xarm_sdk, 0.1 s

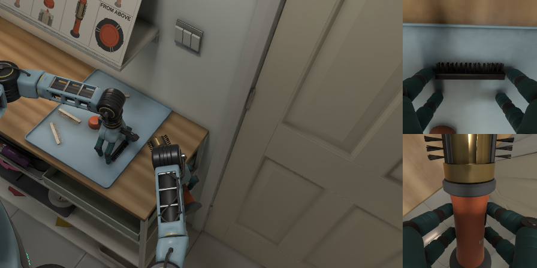R 564 -4 95, 28 4 -96, 96 -10 27, 34, tips 18 -25 130, 19 25 130, -19 24 130, -19 -24 131. L 476 251 19, 0 0 -100, -87 -49 0, 91, tips 18 54 131, 19 -53 131, -19 -45 132, -19 44 132. Base. Camera 178 -460 1213, 40 42 -81, 84 -53 13
right.set_servo_cartesian([564.0, -4.3, 95.4, 164.2, -3.7, 84.9])
right.set_gripper_position(258)
right.move_thumb(18.0, -25.0, 129.8)
right.move_index(18.6, 25.1, 130.4)
right.move_middle(-18.6, 24.4, 130.3)
right.move_ring(-18.6, -24.2, 130.5)
left.set_servo_cartesian([475.8, 250.7, 19.3, 179.9, 0.1, -61.0])
left.set_gripper_position(694)
left.move_thumb(18.5, 54.1, 130.7)
left.move_index(18.6, -53.3, 130.8)
left.move_middle(-18.6, -44.8, 131.8)
left.move_ring(-18.6, 43.5, 131.6)
base.move(0.0, 0.0, 0.0)

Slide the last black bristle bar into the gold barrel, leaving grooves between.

right.set_servo_cartesian([563.5, -4.1, 97.0, 164.1, -3.9, 84.9])
right.set_gripper_position(146)
right.move_thumb(18.0, 6.0, 114.8)
right.move_index(20.6, -20.9, 102.4)
right.move_middle(-16.6, -20.6, 102.3)
right.move_ring(-16.6, 20.8, 102.5)
left.set_servo_cartesian([475.7, 250.8, 19.6, 179.9, 0.1, -61.0])
left.set_gripper_position(774)
left.move_thumb(18.5, 58.1, 131.7)
left.move_index(18.6, -58.2, 131.8)
left.move_middle(-18.6, -56.7, 131.7)
left.move_ring(-18.6, 55.8, 131.6)
base.move(0.0, -0.2, 0.0)
